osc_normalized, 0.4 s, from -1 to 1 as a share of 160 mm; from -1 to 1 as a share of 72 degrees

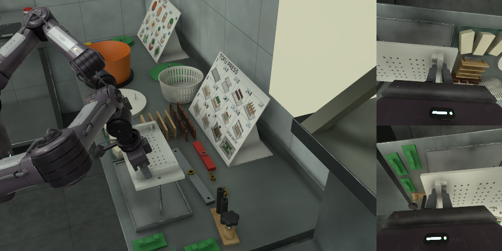R 502 -137 193, 28 0 -96, 1 100 0, 13. L 505 101 192, 29 0 -96, 1 100 0, 13. Base. Camera 311 -1034 1008, 28 77 -58, 93 -36 -2

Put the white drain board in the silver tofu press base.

[0.001, -0.002, -0.050, 0.000, 0.000, 0.000, 1.00, 0.002, 0.001, -0.055, 0.000, 0.000, 0.000, 1.00, 0.000, 0.000, 0.000]
